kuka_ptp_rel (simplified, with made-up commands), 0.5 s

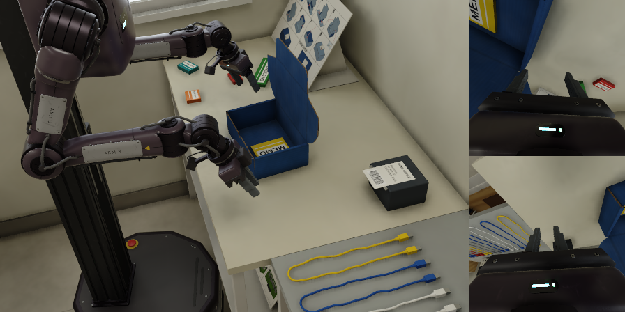R joints -28 8 -7 120 4 -62 7, 411 -207 135, 50 0 -87, 0 100 0, 26. L joints -23 -5 6 116 14 -70 19, 403 283 120, 37 9 -93, -63 76 -17, 76. Torso joints 859. Base. Camera 437 -1228 1099, -5 76 -64, 100 0 -8

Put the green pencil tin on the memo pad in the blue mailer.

R: PTP_REL {A1 -0.02, A2 -0.04, A3 0.07, A4 -0.01, A5 -0.08, A6 0.03, A7 0.01}
L: PTP_REL {A1 13.11, A2 -2.39, A3 25.47, A4 -8.82, A5 -16.55, A6 -3.13, A7 8.48}
